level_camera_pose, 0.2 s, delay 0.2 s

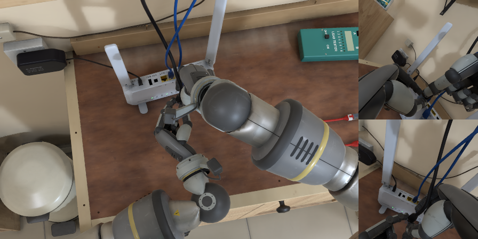R 2 777 284, -24 97 -8, -15 5 99, 16, tips 12 19 105, 13 59 106, 5 36 62, -9 34 55, -18 33 50. L -4 801 276, 19 9 98, 98 1 -20, 0, tips 12 -30 103, 13 -48 106, 6 -38 53, -8 -35 47, -18 -34 43. Camera 916, 0 96 29, 100 0 0
R501694321476597492485505599016t500500500i500500500m500500500r500500500l500500500 L499700319519509598598501480000t500500500i500500500m500500500r500500500l500500500

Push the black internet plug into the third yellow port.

R500694321483598494490504599016i500500499m500500499 L499700319506507600600500494000t504475488i506529484
